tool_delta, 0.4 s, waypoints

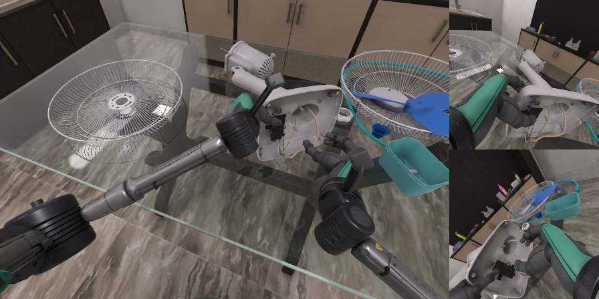R 198 386 332, -32 29 90, 95 11 30, 40, tips 15 19 124, 23 74 125, 6 74 125, -10 40 66, -21 39 60. L 97 391 434, 66 62 41, 52 1 -85, 61, tips 15 -9 124, 24 -85 125, 6 -85 125, -10 -40 66, -21 -40 58. Camera 541, -2 78 63, 100 2 0

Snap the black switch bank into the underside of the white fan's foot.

R500500500500500499501t500500500i500501500m501500500r500500500l501500499 L501501492500500500501t500500500i500500500m500500500r500500500l500500500
